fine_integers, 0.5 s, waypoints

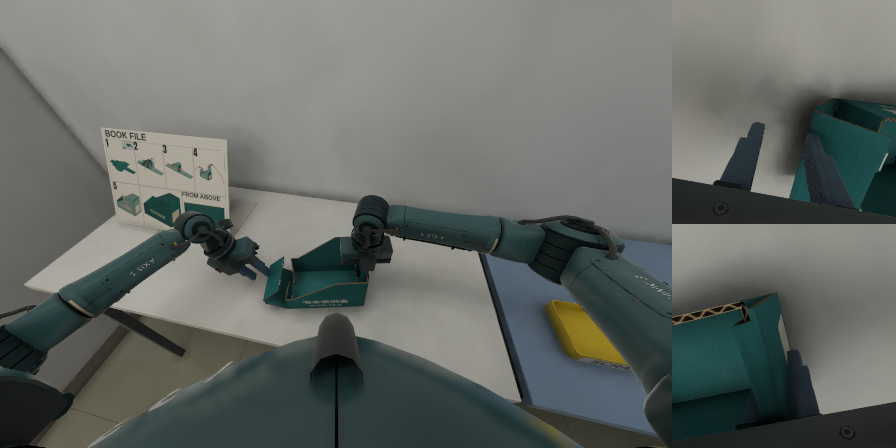R 425 -66 79, 5 0 -100, 4 -100 0, 8. L 438 211 48, 3 -42 -91, 3 -91 42, 36. Base. Head 0 46. Camera 107 0 578, 70 0 -71, 0 -100 0
42464,-6592,7912,31382,612,829,829,43816,21061,4777,27102,533,331,3587,0,0,0,15,7982

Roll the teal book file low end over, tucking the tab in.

42383,-6724,6481,31231,562,164,600,44035,16699,6705,24086,423,276,3619,-1,0,0,17,7982
